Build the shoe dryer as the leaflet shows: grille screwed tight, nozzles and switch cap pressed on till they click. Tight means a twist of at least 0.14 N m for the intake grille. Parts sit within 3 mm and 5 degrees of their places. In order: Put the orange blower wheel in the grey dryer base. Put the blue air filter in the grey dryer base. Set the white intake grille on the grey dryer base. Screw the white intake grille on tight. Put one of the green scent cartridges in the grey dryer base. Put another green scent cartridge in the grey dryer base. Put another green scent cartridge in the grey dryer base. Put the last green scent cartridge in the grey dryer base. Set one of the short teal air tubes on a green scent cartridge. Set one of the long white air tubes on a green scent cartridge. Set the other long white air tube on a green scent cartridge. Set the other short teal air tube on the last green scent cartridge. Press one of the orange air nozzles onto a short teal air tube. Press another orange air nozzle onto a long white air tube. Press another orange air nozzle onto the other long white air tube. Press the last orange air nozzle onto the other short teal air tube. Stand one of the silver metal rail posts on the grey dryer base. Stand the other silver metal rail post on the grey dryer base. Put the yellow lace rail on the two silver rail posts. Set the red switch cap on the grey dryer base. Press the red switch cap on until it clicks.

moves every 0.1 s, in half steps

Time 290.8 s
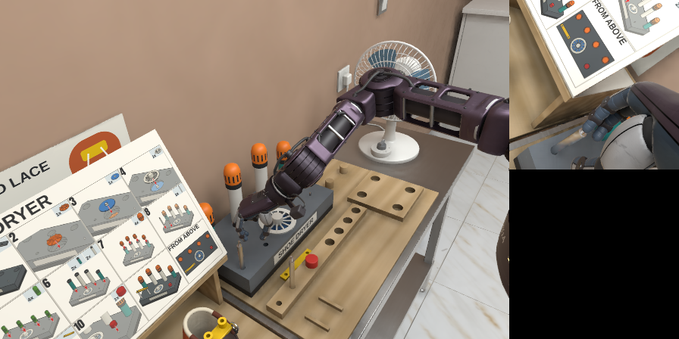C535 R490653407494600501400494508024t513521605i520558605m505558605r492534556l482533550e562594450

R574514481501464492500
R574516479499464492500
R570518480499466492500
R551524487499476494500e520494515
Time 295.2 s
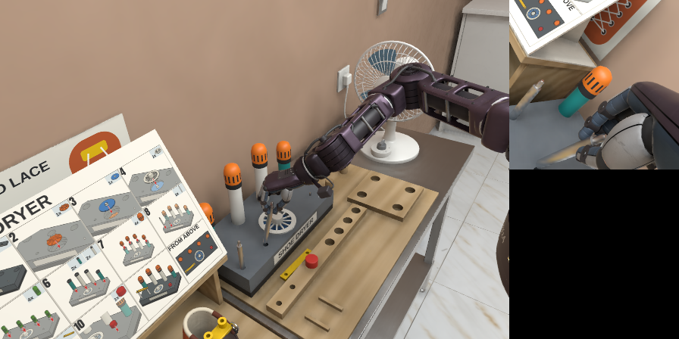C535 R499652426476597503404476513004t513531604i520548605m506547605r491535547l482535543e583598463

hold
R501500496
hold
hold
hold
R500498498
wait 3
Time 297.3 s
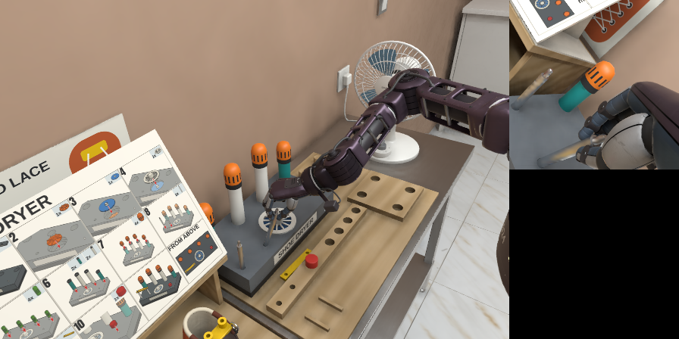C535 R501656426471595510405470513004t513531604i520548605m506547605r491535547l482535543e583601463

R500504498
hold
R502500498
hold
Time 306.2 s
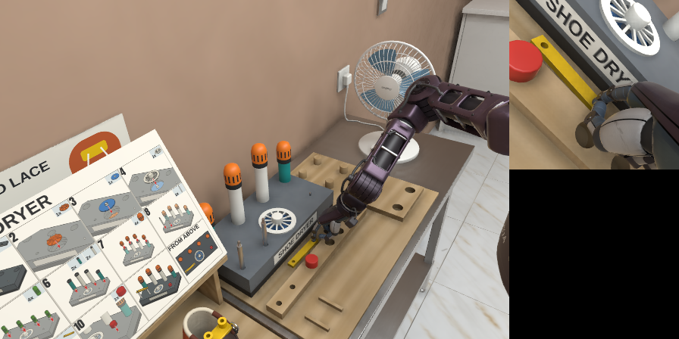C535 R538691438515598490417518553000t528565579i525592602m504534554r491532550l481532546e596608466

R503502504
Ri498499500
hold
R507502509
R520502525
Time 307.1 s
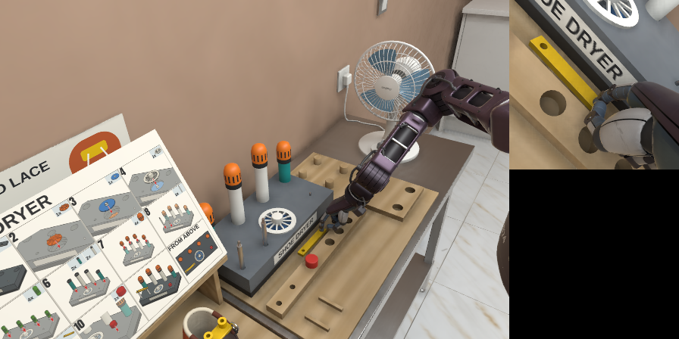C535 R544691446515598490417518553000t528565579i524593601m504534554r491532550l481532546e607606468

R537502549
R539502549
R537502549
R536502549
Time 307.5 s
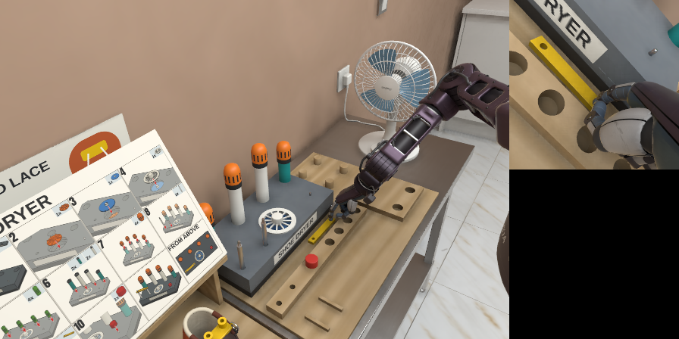C535 R552691457515598490417518553000t528565579i524592602m504534554r491532550l481532546e617603469

R533502548i499499501
R529502544
R524502541
R522502537
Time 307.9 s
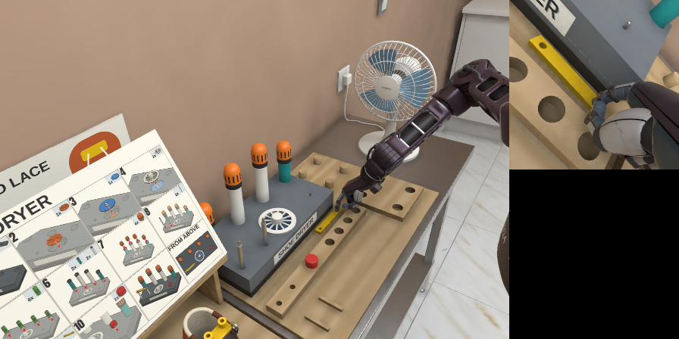C535 R559691467515598490417518553000t528565579i525592602m504534554r491532550l481532546e624601469

R516502528i497499500
R508502515i497500500
R503502506i497499500
hold
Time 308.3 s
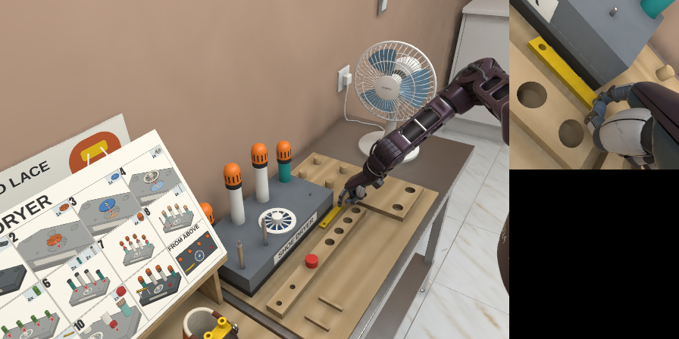C535 R561691471515598490417518553000t528565579i524592602m504534554r491532550l481532546e626601468

hold
R503502510
R507502519i499500501
R510502525
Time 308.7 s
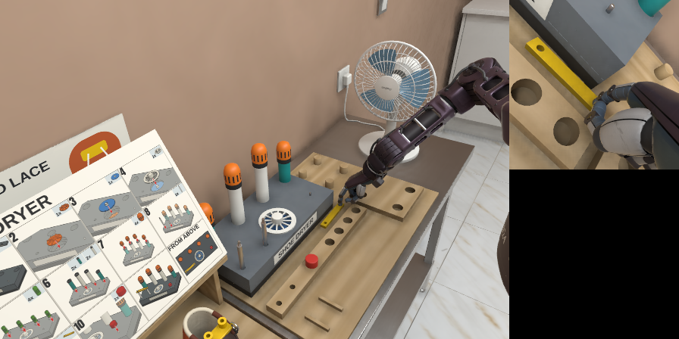C535 R561691472515598490417518553000t528565579i524592602m504534554r491532550l481532546e626601468

R510502527
R508502527i498499500
R506502529i497498500
R505502532i497499500
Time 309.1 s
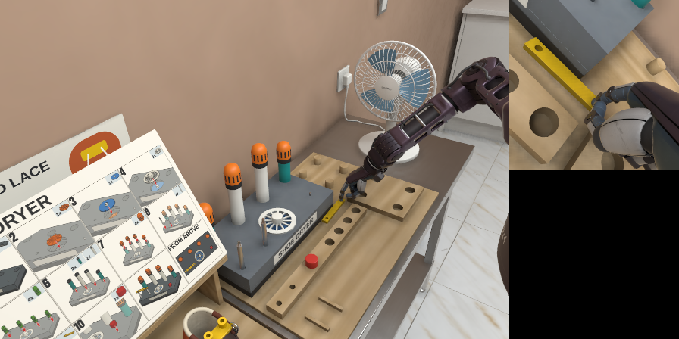C535 R563691478515598490417518553000t528565579i525591603m504534554r491532550l481532546e627600468

R505502534i497501499
R503502534i498502499
R503502534i498503499
R503502532
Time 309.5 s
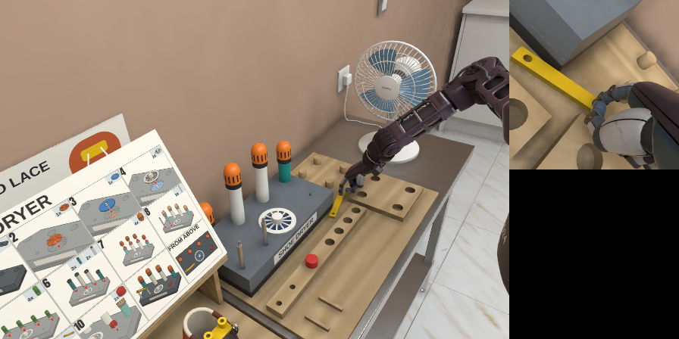C535 R564691485515598490417518553000t528565579i524591602m504534554r491532550l481532546e627600468

R503502532i498502500
R503502534i498502500
R503502534
R506502529i498503499
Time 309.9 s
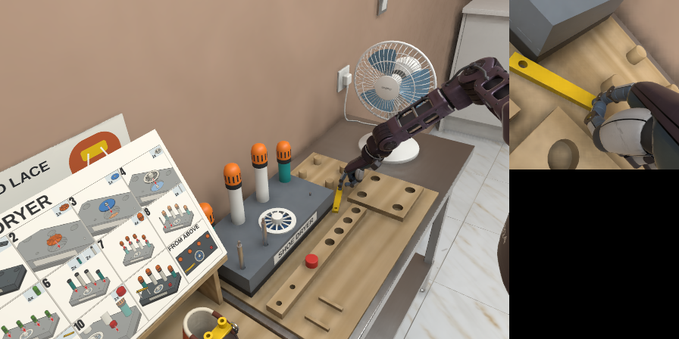C535 R564691491515598490417518553000t528565579i524591603m504534554r491532550l481532546e626601468

R508502525
R506502515i498503499
Ri498503499
R500500502
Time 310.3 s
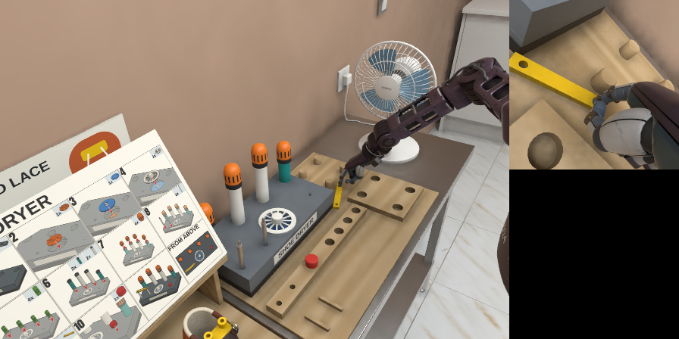C535 R566691495515598490417518553000t528565579i524593602m504534554r491532550l481532546e626601468

Ri497501499
R498502502500502500500
R501502504
R503500506i499500500
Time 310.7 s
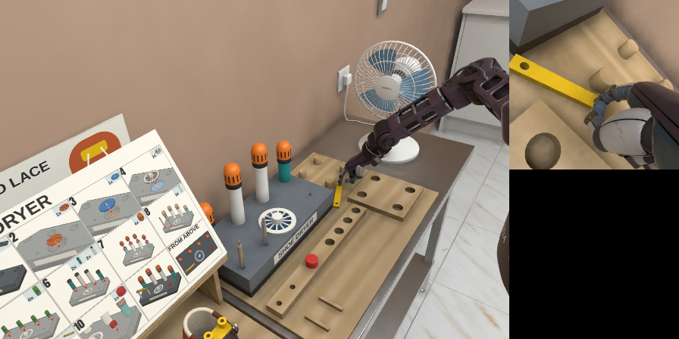C535 R566691495515598490418518554000t528565579i523594601m504534554r491532550l481532546e626601468

R503500508
R503500506i500499500
R500492502
R500480500i500498501
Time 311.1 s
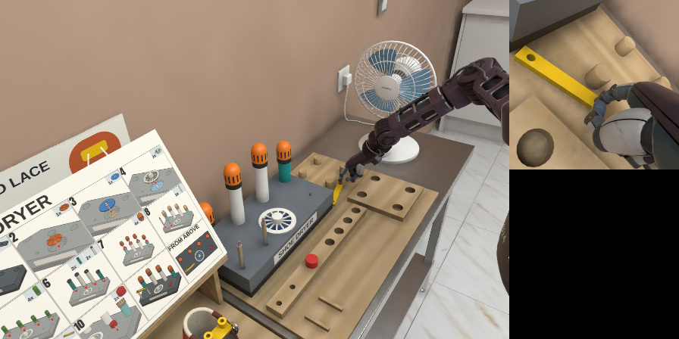C535 R566691497515598490418518554000t528565579i523594601m504534554r491532550l481532546e626601468

R493468497500498500500i501499501
R486464490503494504500i501499501
R469480482505484509500
R454500476506474513500
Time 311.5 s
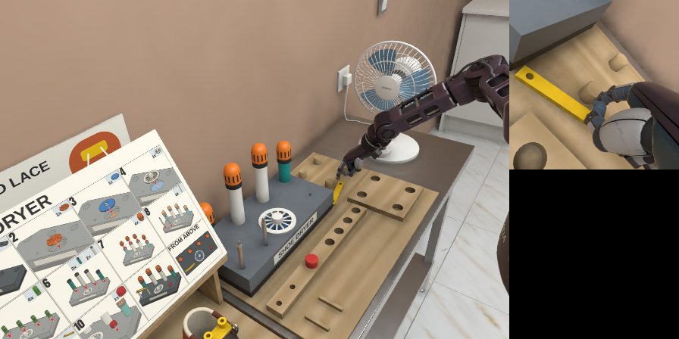C535 R564685496513599492416516551000t528565579i524593602m504534554r491532550l481532546e628599468

R448512473506470515500
R448514475508470515500
R459512480506476513500
R471508484505484509500
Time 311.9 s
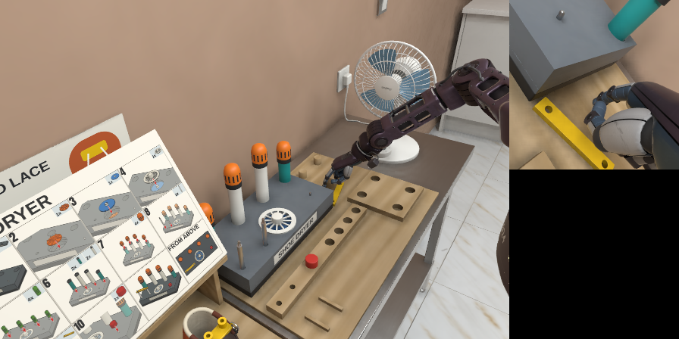C535 R552688491503600499405503530000t528565579i524592602m504534554r491532550l481532546e623601469

R486504490503494506500
hold
R499498496
R499498496
hold
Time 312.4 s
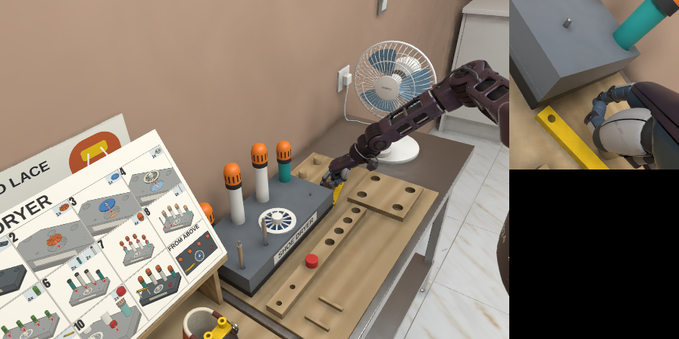C535 R550688490500600500404500528000t528565579i524592602m504534554r491532550l481532546e622602469

Rt499495506m500499503
Rt497477520i498499501m500498518r500500501
Rt492452526i497498502m500522544r500501503l501500501
Rt489439519i497497502m501550546l501501502
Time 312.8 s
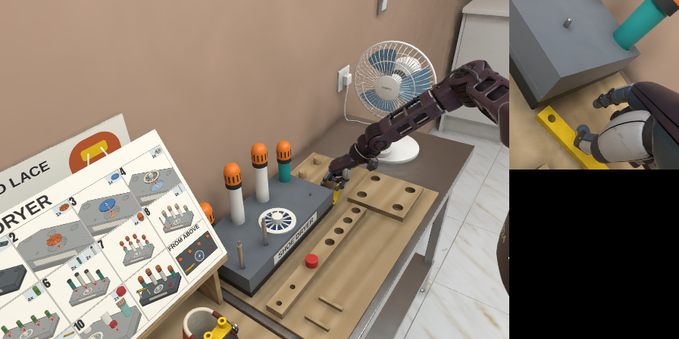C535 R550688490500600500404500528019t523535603i522592603m504540587r491532551l482532547e622602469

Rt488445506m501550531r500502504l501500502
Ri499498501
Rt495484496m501517500r500501503l500500501
Rm500509499
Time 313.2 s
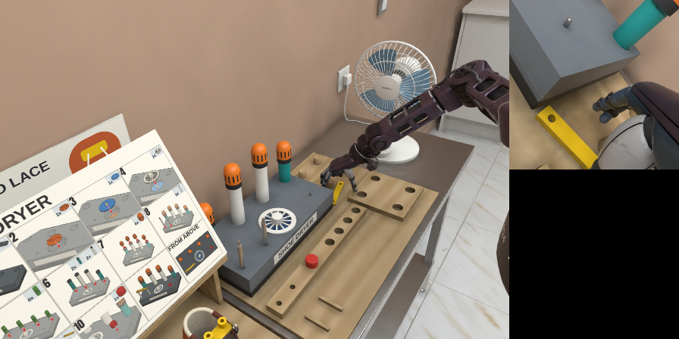C535 R550688490500600500404500528081t513491604i520589604m505586606r491534555l482532549e622602469

Rt499507500i500495501m500495499l500501502
R496500501500508500500t500516501i500488501m500489500
R494502503500516500500t500516501i500487501m500488500
R494502501500518500500t500513500i500489500m500488500
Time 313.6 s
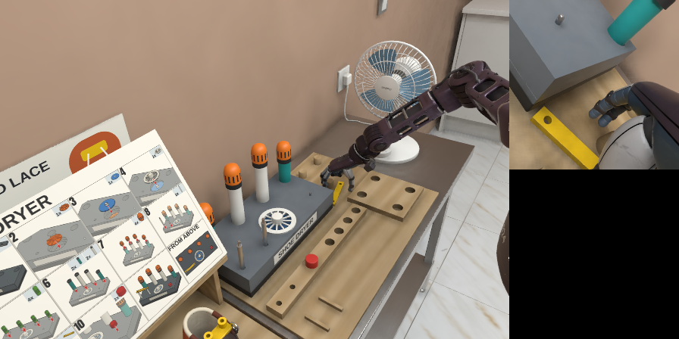C535 R550689491500600500406500535059t513505604i520576606m505576605r491534556l482533550e621602469

R494500501500516500500t500512500i500489500m500488500
R496500501500510500500t500511500i500489500m500488500
Rt500505500i500489500m500495500
Rt500503500i500495500m500495500
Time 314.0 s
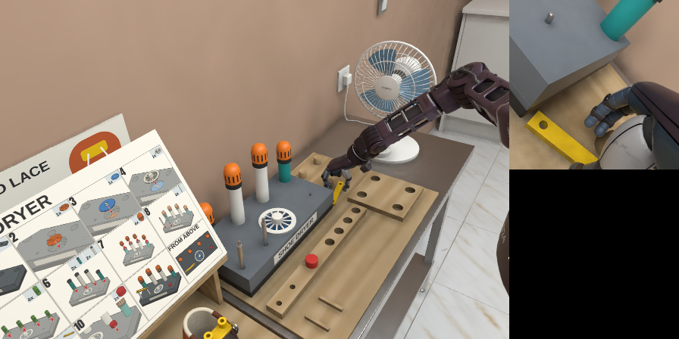C535 R549689492500600500409500541035t513516604i520563606m505564605r491534556l482533550e621603469

Rt500499500m500499500
Rt500505499i499498499m500496499r500500499l501500499
Rt500502500i500498500m500498500r500500499l501500500
R502500498t500503500i500496500m500498500
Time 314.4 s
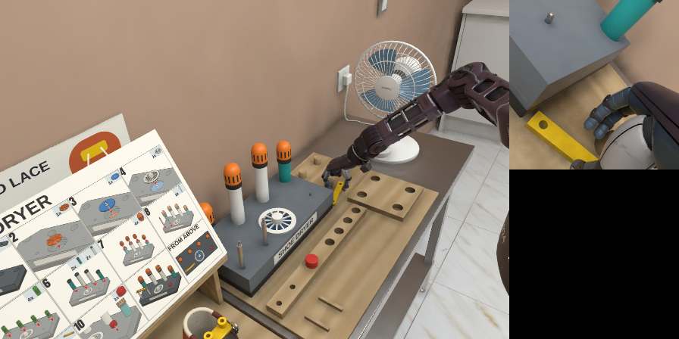C535 R549689492500600500409500541030t513518604i520561605m505561605r491534555l482533550e621603469

R502510500502502500500t500499500i500501500m500501500r500500501
R500522500t500505499i500498499m500497499r500500499l500500499
R498526498t500503500i500497500m500496500r500500501l500501500
R500522498t500503500i500497500m500498500r500500499
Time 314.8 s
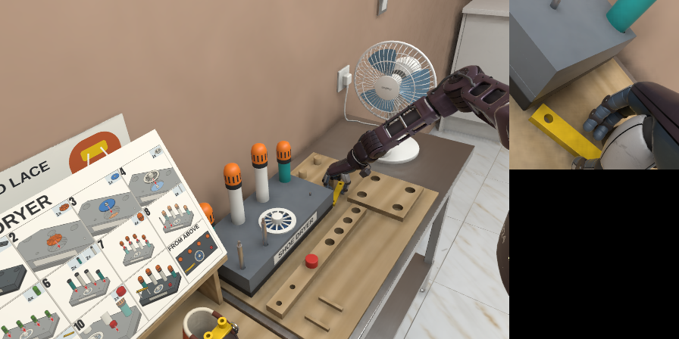C535 R549694492500600500409500541024t513521604i520558605m505558605r492534555l482533550e619605469

R502512498t500508498i499495499m500497499r500500498l500500499
Rt500501500i500499500m500499500r500501500l500499500
Rt500506499i500497499m500497499r500500499l500500499
Rt500505499i500496499m500497499r500500498l500500498
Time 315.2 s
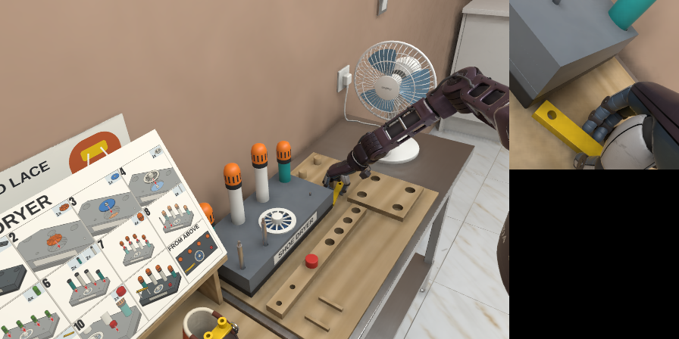C535 R549694492500600500409500541018t513526603i520557605m505556604r492534554l482533549e618606469

R502504498500500500500t501510498i499494499m500494499l501500498
Rt501509497i499493499m500495499r500500498l501501498
Rt501509498m500494499r500500498l501501498
Ri500492498m500493498r500500498
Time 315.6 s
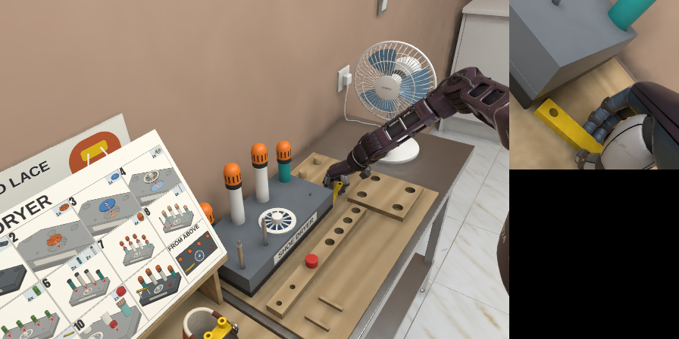C535 R549694492499600500409499541014t513528603i519555605m505554605r492534551l483534546e618606469

Rr500500498l500500498
Rt501510497r500500498l500500498
R502500498t500510497r500500498
R504482497m499493498r500501498l500501498
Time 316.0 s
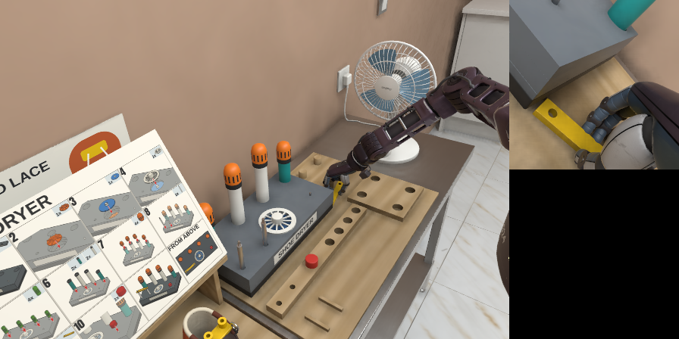C535 R549694492500600500409500541014t513528603i520554605m506554605r492534549l482534544e618606469

R504462499
R504444499
R504438499
R504436499t501511496i499494499r500501499
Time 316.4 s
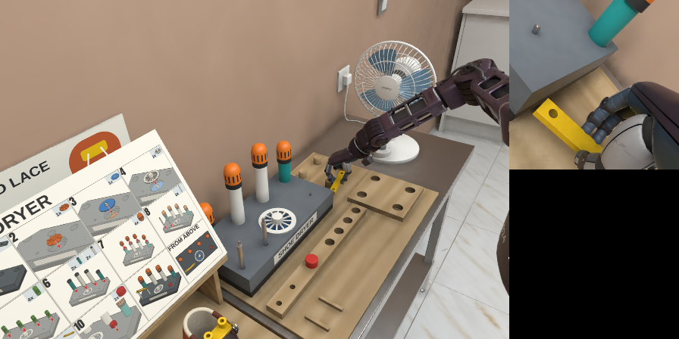C535 R550682493500600500409500541014t513527604i520554605m505553605r492535548l482535543e624601469

R499438496
R483440478500502500500
R465444457500504500500
R446454437500506500500
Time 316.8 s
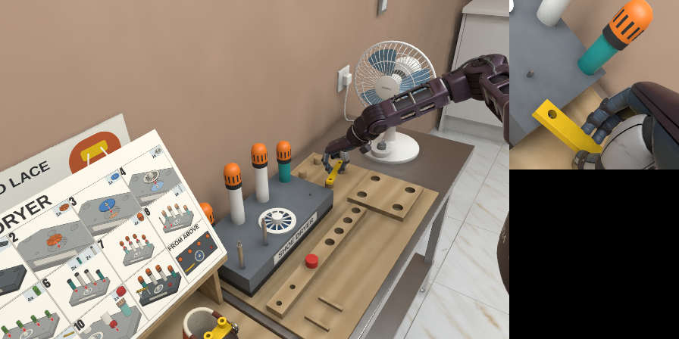C535 R545670487500600501410499543014t513527603i520553605m505553605r492535547l482535543e628598468

R434466425500506500500
R430472419500506500500e445500508
R431472417500508500500e434498506
R431470417500508500500e426496503
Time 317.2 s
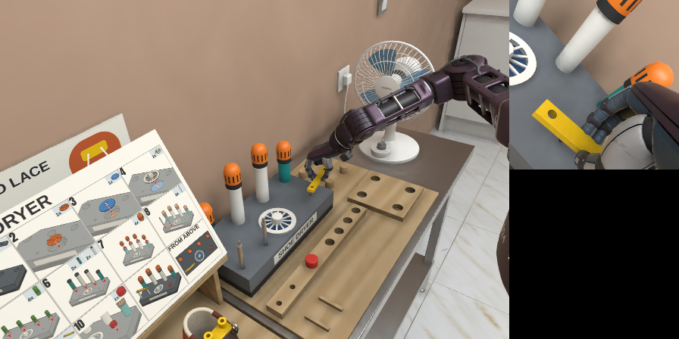C535 R531663469500600501412500548014t513527603i520553605m505553605r492535547l482535543e617598469

R431470417500506498500
R432472419500506498500
R432472419500508500500
R434472419500508500500
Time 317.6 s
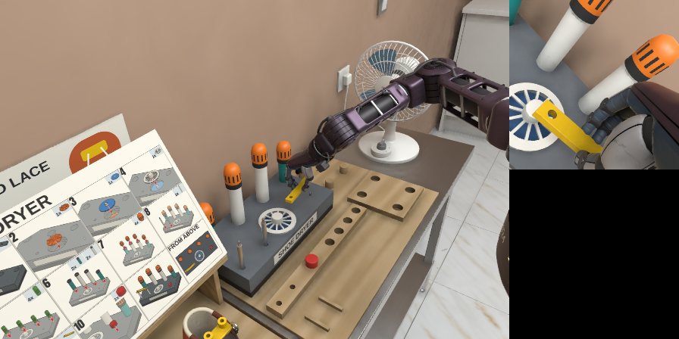C535 R516657452500600501415500553014t513527603i520553605m505553605r492535547l482535543e598598468

R431470417500506500500
R431472417500506500500e409492469
R431474417500508502500e407480461
R433478417500508502500
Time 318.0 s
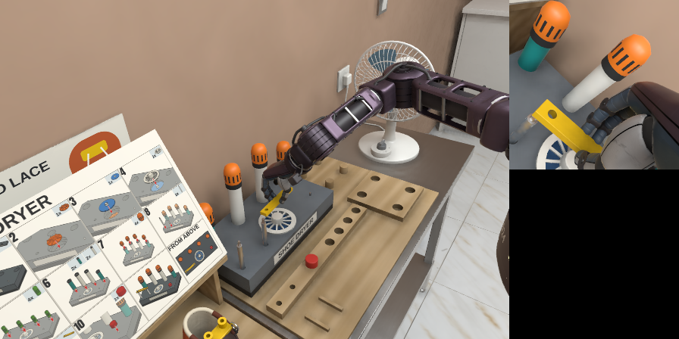C535 R501652435500600500418500558014t513527603i520553605m505553605r492535547l482535543e578596461

R433480417500506500500
R434484419500506500500
R439490426500506500500
R463508453500504500500
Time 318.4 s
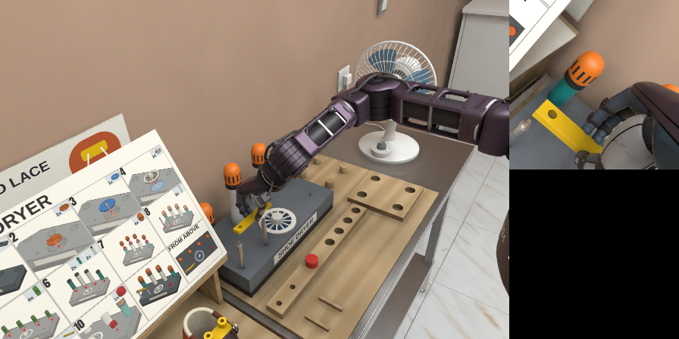C535 R487649419501600500421501561014t513527603i520553605m505553605r492535547l482535543e560596448

R487524480
R499522496
hold
R502500498500500502500
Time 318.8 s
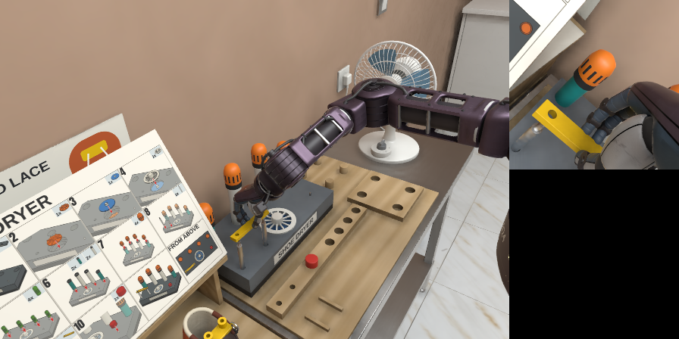C535 R486653418501600500421500562014t513527603i520553605m505553605r492535547l482535543e558598446

hold
hold
R502504498503498504500
R504508497505496505500e500498500
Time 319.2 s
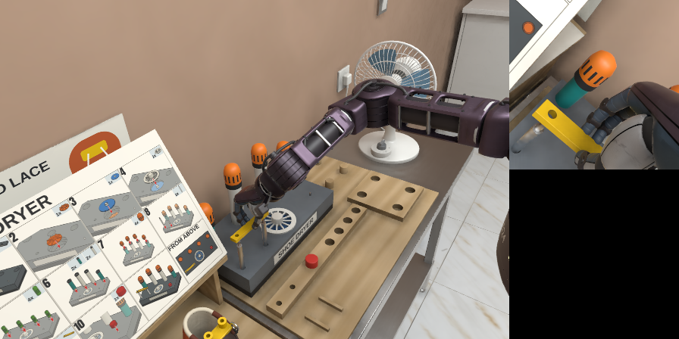C535 R486654418499600501421498561014t513527603i520553605m505553605r492535547l482535543e558598446

R504510497505496503500e498492498
R502512498e495490497
R502512498e495494497
R502512498e498496498
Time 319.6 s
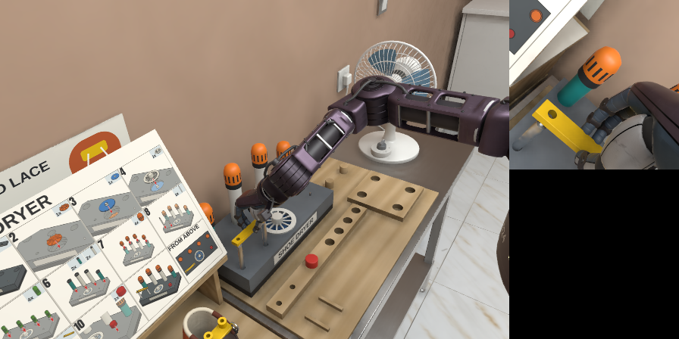C535 R487657418498600503420497560014t513527603i520553605m505553605r492535547l482535543e557597446

R502514498e498496498
R502514498e493496493
R500508498
hold
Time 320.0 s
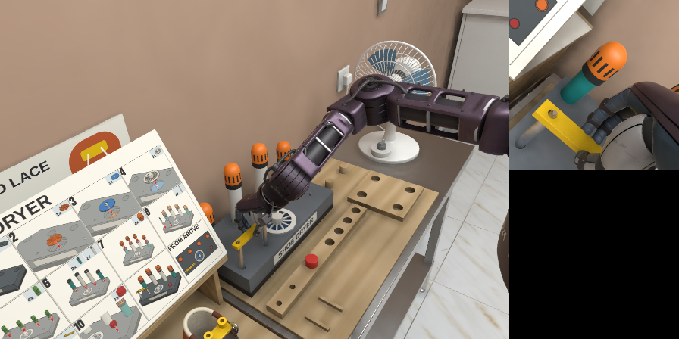C535 R486659418498600503420496560013t513527603i520553605m505553605r492535547l482535543e557596445

hold
R502500498
Rt500508498i499496499m500495498
Rt500503499i500498499m500498499
Rt500499500i500501500m500501500e495490497
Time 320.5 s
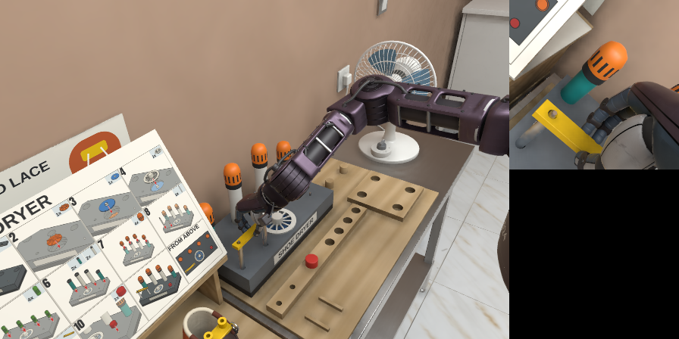C535 R486659418498600503420496560014t513527604i520554605m505553605r492535547l482535543e557596445

Rt500497500i500503500m500503500
Rt500495500i500505500m500505500
Rt500493500i500506500m500506500r500500503l500500502
Rr500499503l500499503
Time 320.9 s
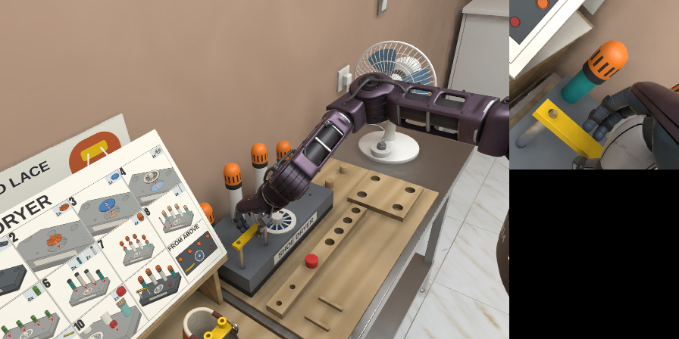C535 R486659418498600503420497560026t513520604i520559605m505559605r492535549l482535544e556595444

Rt500497500r500499506l500498505
Rt500498501l500499503
Rt500499501r500499504l500500503
Rr500500502e498490498
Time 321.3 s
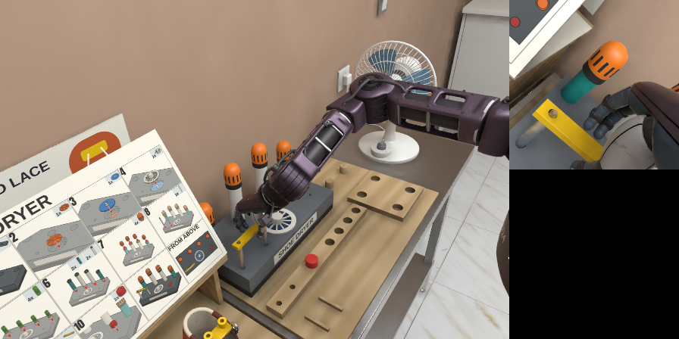C535 R486659418498600503420497560030t513518604i520561605m505561605r492534554l482533548e556595444

R502500498l501499502
R502496498r500500501
R501480496l500500501
R504462497500498500500t500494500i500506500m500506500e505468503
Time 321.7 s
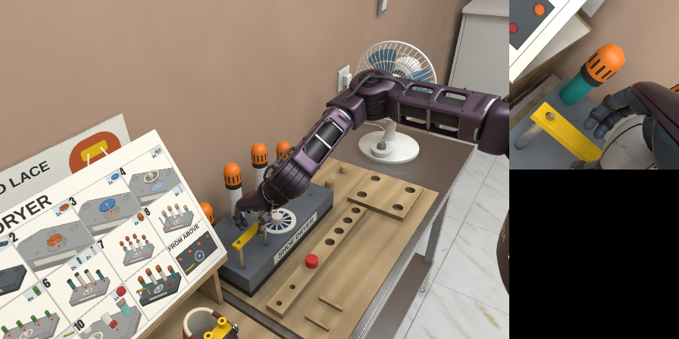C535 R486658418498600503420497560030t513518605i520561605m505561605r492534555l482533550e556593444

R520460499500488500500t500493500i500507500m500507500e519464517
R538470498500478500500e535470531
R549484501500470498500e547484542
R553500500500466498500e551496543
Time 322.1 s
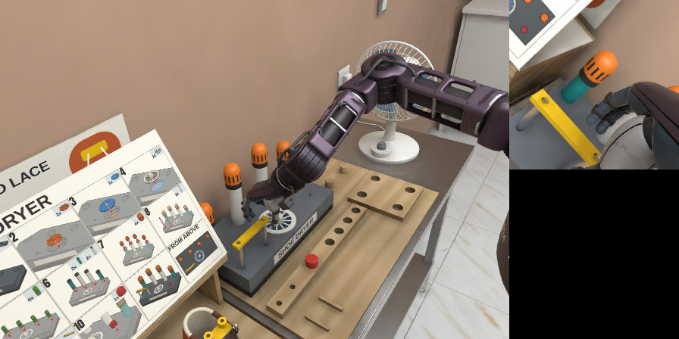C535 R495652418498600502411497545044t512511605i520568605m505567605r492534555l482533550e563587450

R555510500500466498500
R554518498500466498500
R554536498500466498500
R556556498499464496500
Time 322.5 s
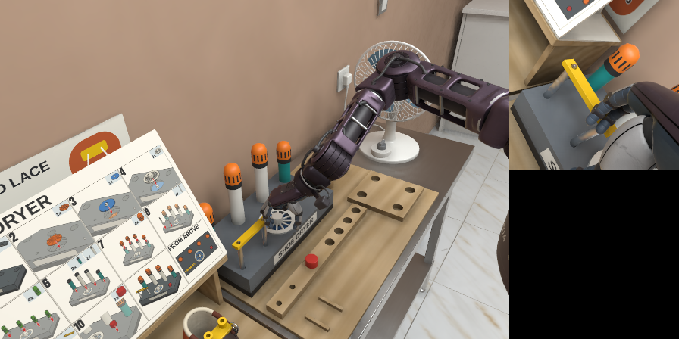C535 R506658419498600502402498520044t512511605i520568605m505567605r492534555l482533550e573589458

R555566500497464496500
R553572500498466498500e539530521
R553574500500468498500
R548568499500470498500
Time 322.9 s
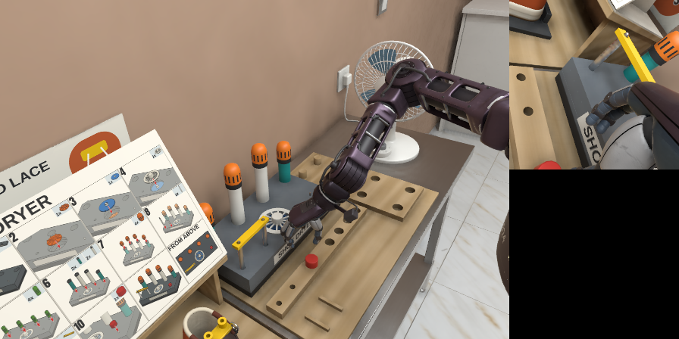C535 R518673419500600501400500495044t512511605i520568605m505568605r492534555l482533550e581596462

R534558499500480498500
R516544498500490500500
R506524497500496500500
hold
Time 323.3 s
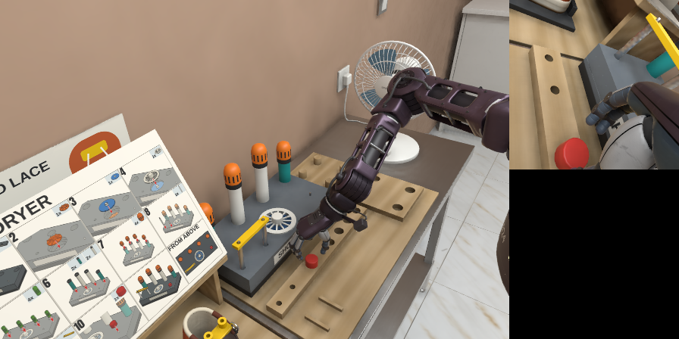C535 R521681419500600500401500487044t512511605i520568605m505568605r492534555l482533550e584601463

hold
hold
R500512500
R500526502498502502500t500504500i500496500m500496500
R500530500t500506500i500497500m500498500
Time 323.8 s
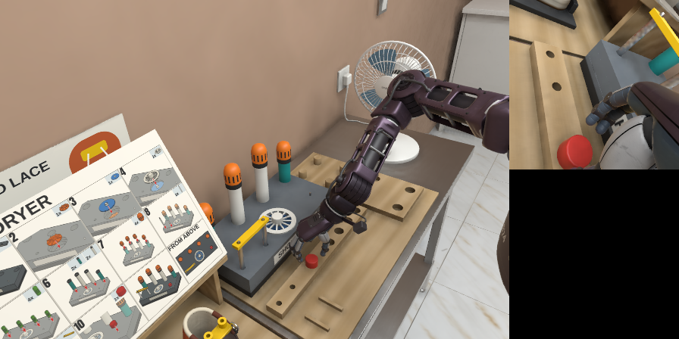C535 R521684419500600500401500488043t512512605i520567605m505567605r492534555l482533550e584603463

R502528500500500500500t500503500i500497500m500497500
R502516498t500506499i500497500m500498500
Rt500500499i499500500m500501500
Rt500499500i500499500m500499500
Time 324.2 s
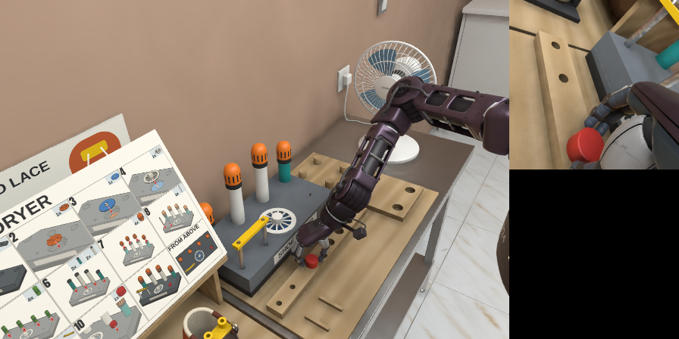C535 R521688419500600500401500488034t513517604i520563605m505564605r492534555l482533550e584606462

Rt500503500i500495500m500496500
Ri500495500
Rt500504500i500495500m500496500
Rt500499500i500498500m500496500
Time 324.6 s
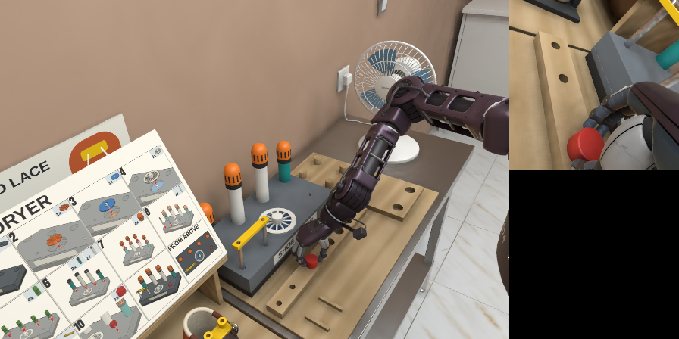C535 R521688419500600500401500488029t513519604i520560605m505560605r492534555l482533550e584606462

Ri500501500m500496500
Ri500499500m500501500
Rt501508499i500496499m500499499
Rt501513498i499493499m500496499r500500497l501500498
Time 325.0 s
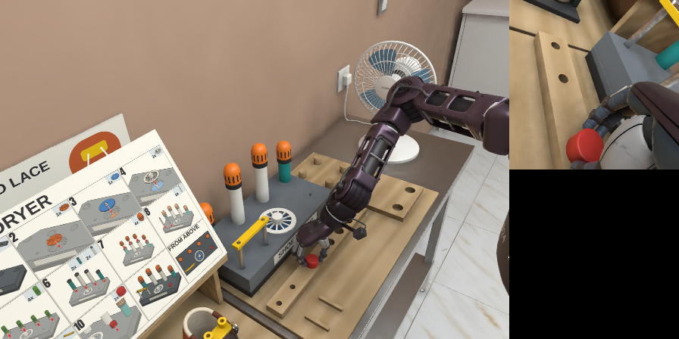C535 R521688419500600500401500488029t513518604i520559605m505559605r492534555l482533550e584606462

Rt501510498i499495499m500496499
Rt501510498i499494499m500495499
Rt501511497m500495498r500500498l500500498
Rt501512497i499492498m500493498r500500498
R500500498t501513497r500500498l500500498
Rr499500498l500500498
